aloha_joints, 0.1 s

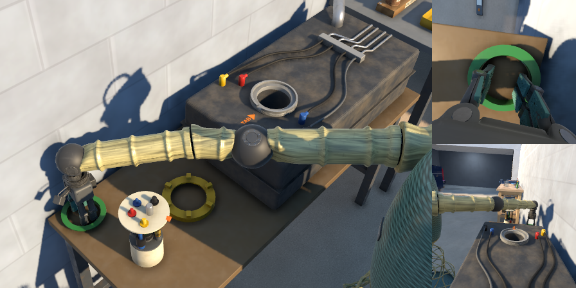R joints 86 -12 71 15 107 81 -32, 1012 95 20, 0 0 -100, 84 -54 0, 48. Torso joints 518. Base. Camera 372 867 1349, 20 -65 -73, -94 -35 5
[1.494, -0.205, 1.235, 0.257, 1.866, 1.420, -0.551, 0.43, 0.518, 0.000, 0.000, 0.000]

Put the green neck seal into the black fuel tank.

[1.493, -0.207, 1.235, 0.253, 1.866, 1.421, -0.553, 0.43, 0.517, 0.000, 0.000, 0.000]
